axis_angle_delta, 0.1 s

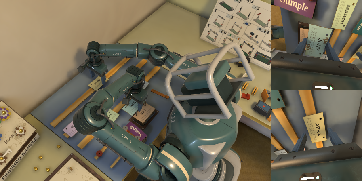R 611 -32 42, 0 -1 -100, 100 1 0, 67. L 337 17 103, 1 0 -100, 100 0 1, 59. Base. Camera -52 549 1055, 36 -50 -79, -79 -61 3

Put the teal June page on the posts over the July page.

right position: 0.0 0.0 0.0
left position: -3.1 -2.6 -0.3; rotation: -0.53 0.83 -0.18 0.3; gripper: 5.8
base: 0.0 0.0 0.0
